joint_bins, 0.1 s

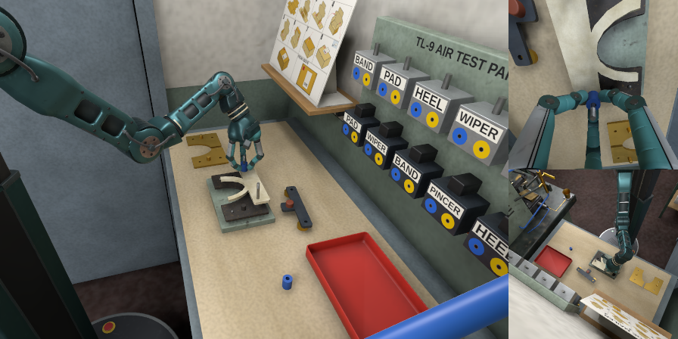R joints -52 33 77 -38 -95 -118, 441 346 95, 0 -1 -100, -94 34 0, 20, tips 0 -18 153, 16 9 153, -16 9 153. Torso joints 749. Base. Camera 519 -482 655, -5 82 -57, 100 7 1

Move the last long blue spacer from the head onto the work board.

128 128 128 128 128 128 5 128 131 126 124 126 126 132 125 126 128 128 128 128
